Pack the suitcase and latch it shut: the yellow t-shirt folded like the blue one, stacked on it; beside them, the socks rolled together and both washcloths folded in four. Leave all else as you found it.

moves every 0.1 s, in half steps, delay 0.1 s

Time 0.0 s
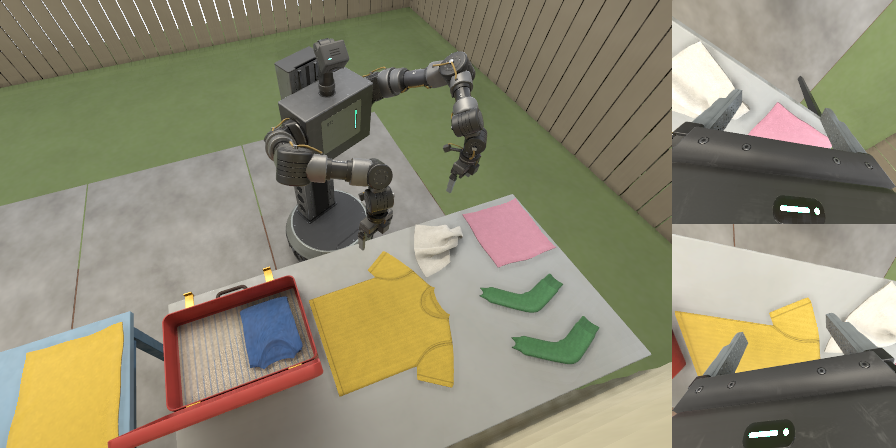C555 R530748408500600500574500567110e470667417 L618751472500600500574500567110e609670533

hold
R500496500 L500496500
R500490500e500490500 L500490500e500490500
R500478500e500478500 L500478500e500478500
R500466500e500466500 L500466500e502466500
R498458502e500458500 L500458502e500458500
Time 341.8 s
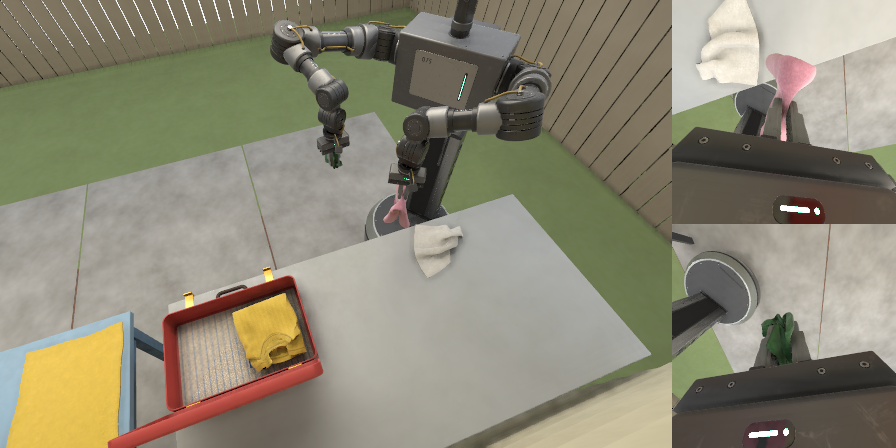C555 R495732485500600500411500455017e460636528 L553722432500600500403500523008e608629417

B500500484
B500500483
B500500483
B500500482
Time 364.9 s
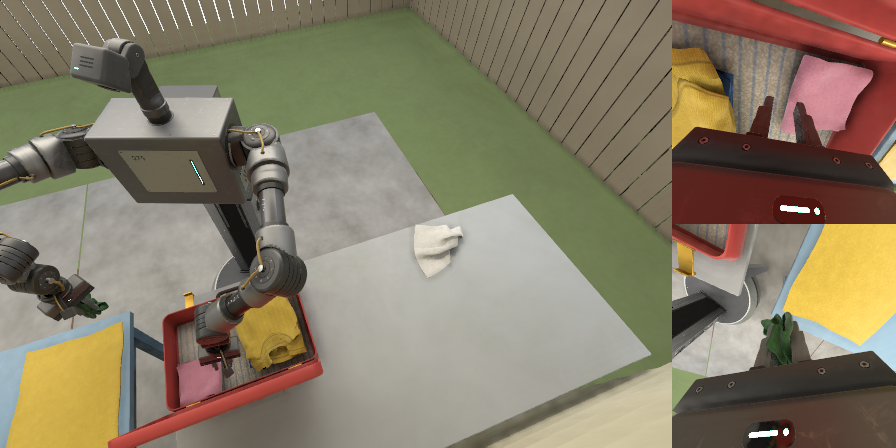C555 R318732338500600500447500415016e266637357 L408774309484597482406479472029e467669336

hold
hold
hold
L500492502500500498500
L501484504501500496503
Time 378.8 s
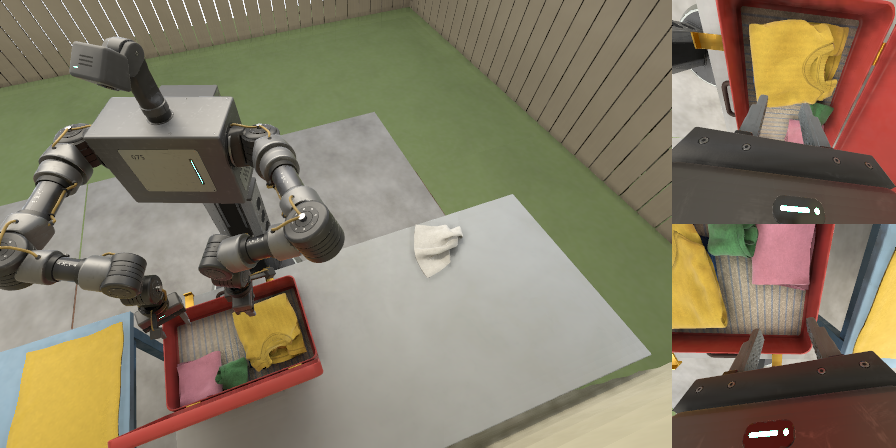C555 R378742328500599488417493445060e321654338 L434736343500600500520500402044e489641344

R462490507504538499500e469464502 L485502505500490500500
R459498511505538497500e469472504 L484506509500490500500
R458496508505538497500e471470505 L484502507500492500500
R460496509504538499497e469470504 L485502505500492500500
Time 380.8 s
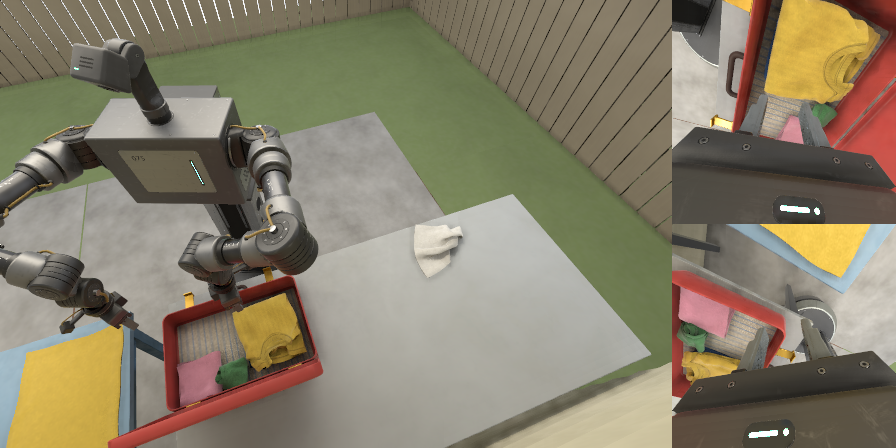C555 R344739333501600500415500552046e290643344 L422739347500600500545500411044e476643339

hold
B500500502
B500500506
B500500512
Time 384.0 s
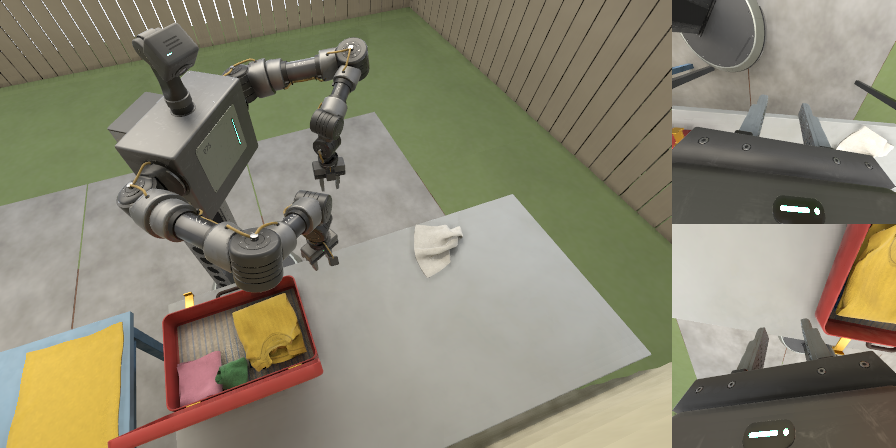C555 R489739386500600500432500427046e470644337 L491739465500600500597500526044e508643519

B500500569
B500500566
B500500561
R498500498 B500500556
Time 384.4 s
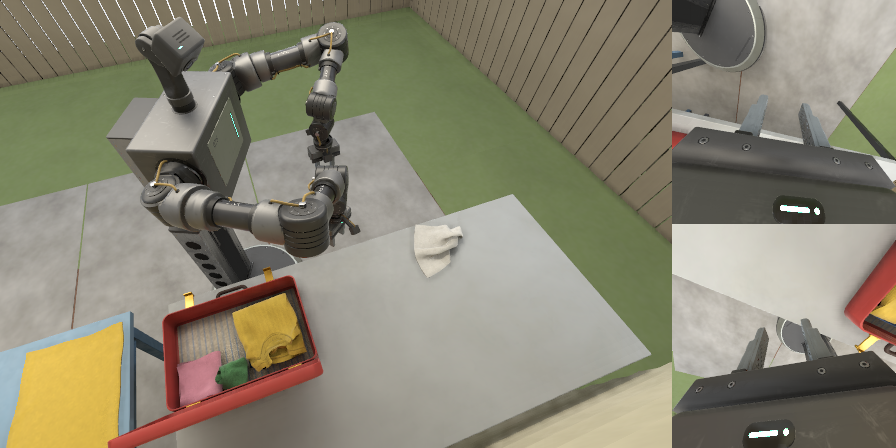C555 R499739405500600500446500416046e486644351 L486739483500600500591500542044e496643537

B500500549
B500500545
B500500539
L500500498 B500500533
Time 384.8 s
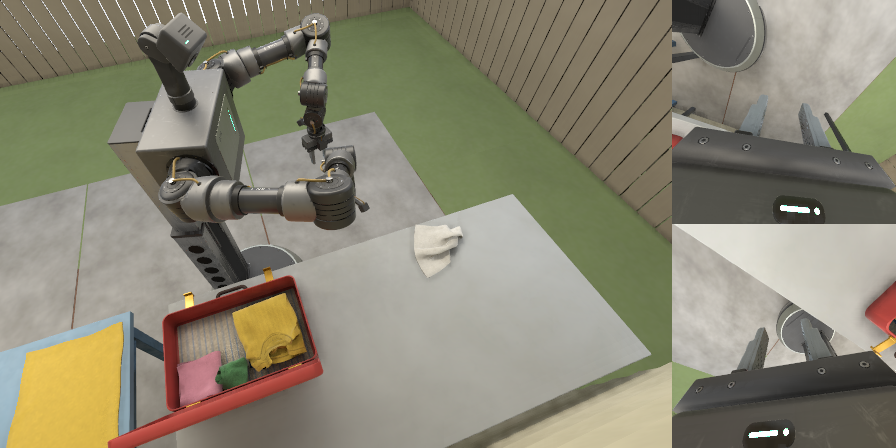C555 R504739424500600500461500408046e501644371 L479739500500600500582500557044e479643555

B500500527
B500500521
R498500498 L500498498 B500500515
R499500496 L501498496 B500500508
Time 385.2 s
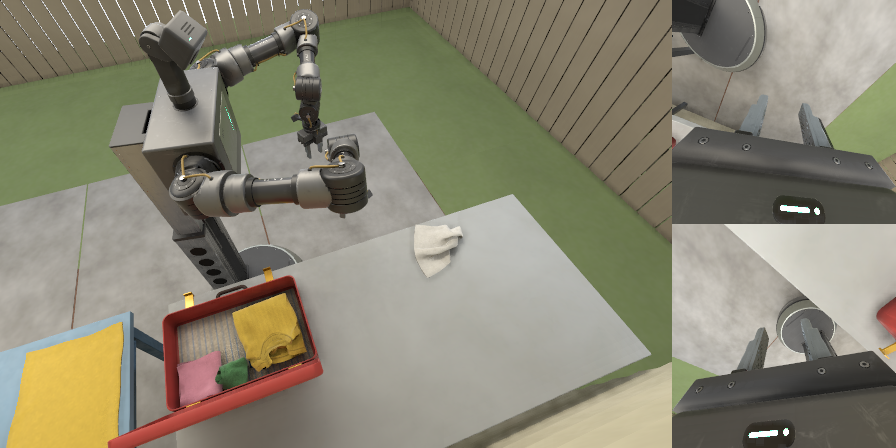C555 R506739433500600500467500405046e506644379 L475739507500600500578500563044e472643561

B502500503
L500500498 B508500500
B518500499
B529500499
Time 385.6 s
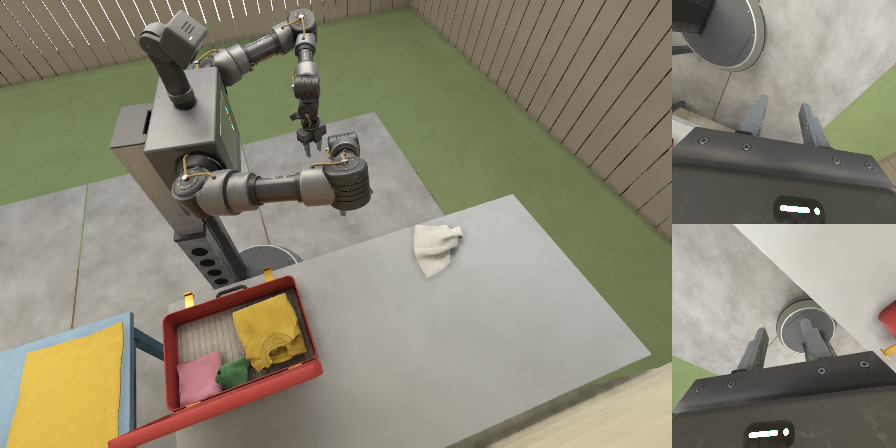C555 R507739434500600501468501405046e510644379 L476739507501600500577499563044e474643562

B539500500
B547500500
B555500500
R502500500 B560500500
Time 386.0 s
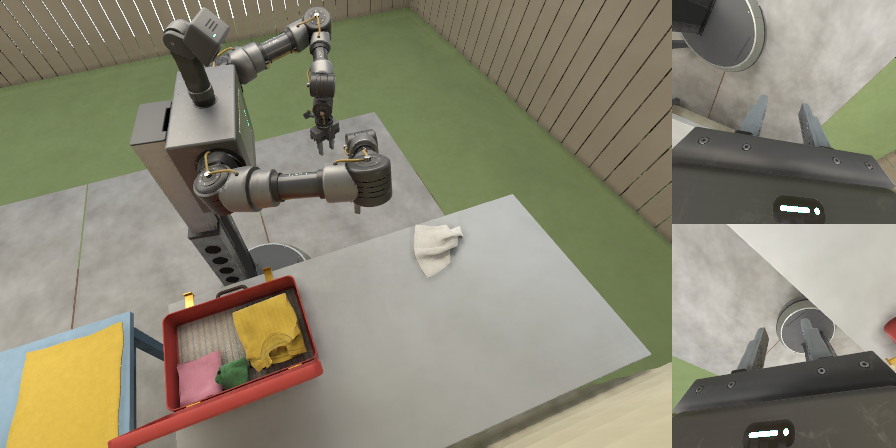C555 R524739437500600501468500405046e528644383 L493739511500600500577500563044e493643565

B565500500
B568500500
B570500500
B570500500
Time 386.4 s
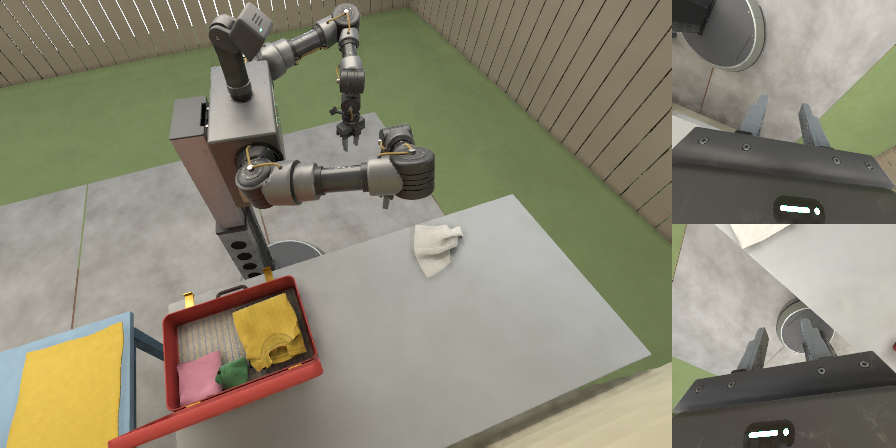C555 R548739442500600501468501405046e549644387 L517739515500600500577500563044e513643569

B568500500
B564500500
B559500500
B552500500
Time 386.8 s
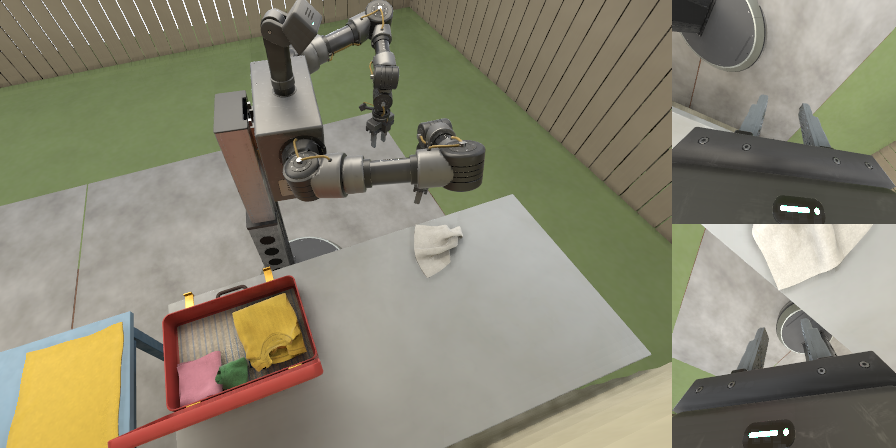C555 R576740447500600500468500405046e576644392 L545739520500600500577500563044e541643574

B544500500
B535500500
B525500500
B514500500
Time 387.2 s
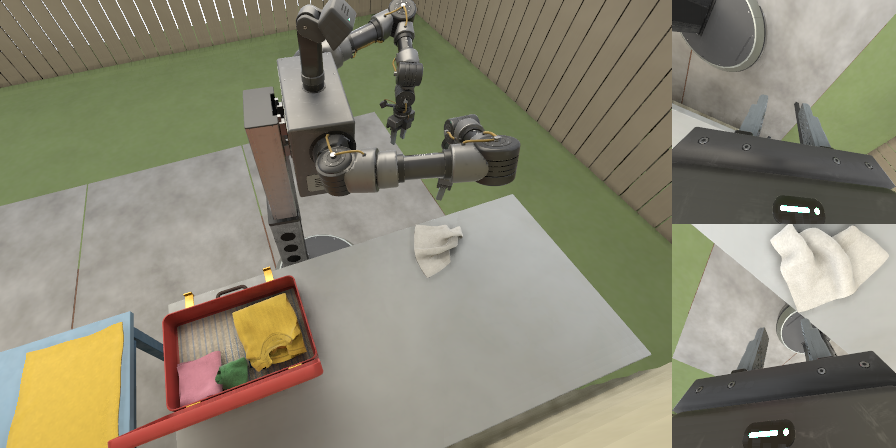C555 R596740451499600500468500405046e597644396 L565740524500600500577500563044e562643578

B505500498
B501500492
B499500481
R500500498500502500500 B500500468
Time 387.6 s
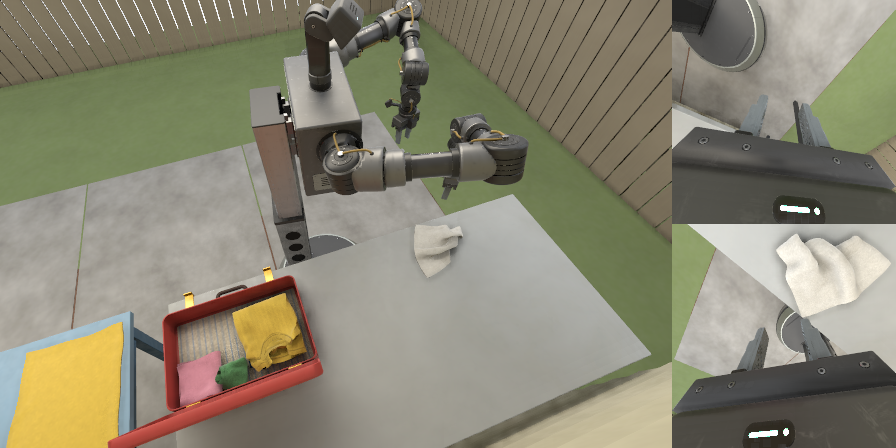C555 R598739450500600500468500405046e598644395 L568739524500600500578500563044e564643578

R503502496 B500500456
L503500496 B500500446
R499500496 L501500496 B499500437
B500500431
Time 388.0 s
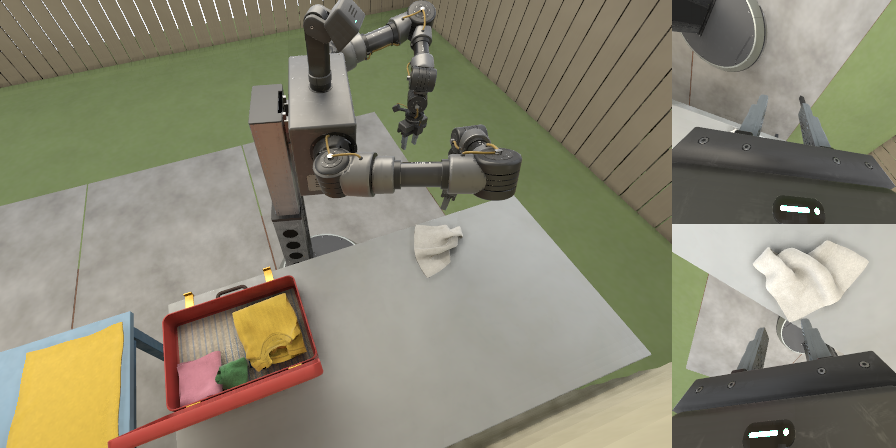C555 R596740436500600500456500410046e589644381 L574739512500600500585500553044e577643567

L498498498 B500500425
B500500422
B500500419
B500500419
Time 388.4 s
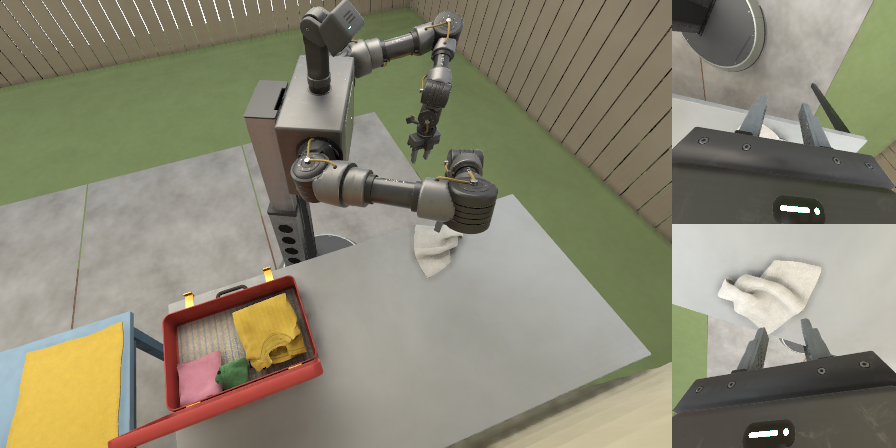C555 R586739411500600500438500422046e569644359 L582739490500600500594500534044e596643543

B500500421
B500500424
B500500430
L500500502 B500500436
